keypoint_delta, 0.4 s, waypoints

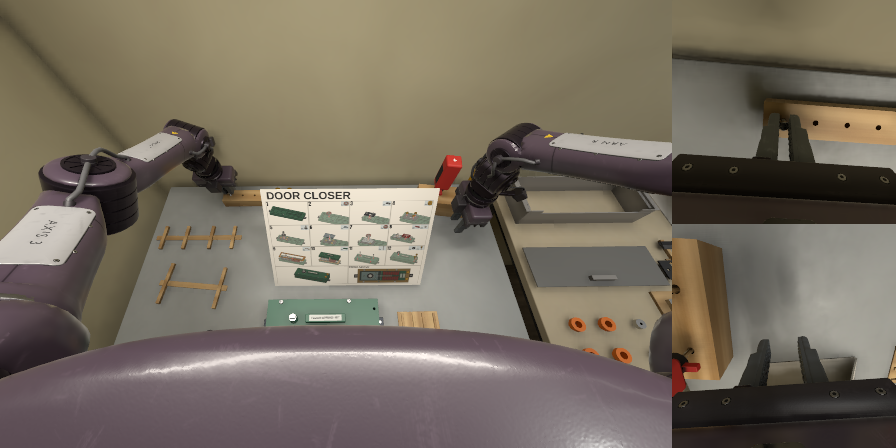R 338 648 372, 0 100 0, 1 0 -100, 30. L -353 707 529, 0 98 21, 100 0 1, 10. Base. Head 0 60. Camera 769, 0 87 49, 100 0 0

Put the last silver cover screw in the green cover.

R499500499502499502502501502 L501463497489500500509500501 B500500500 E499495
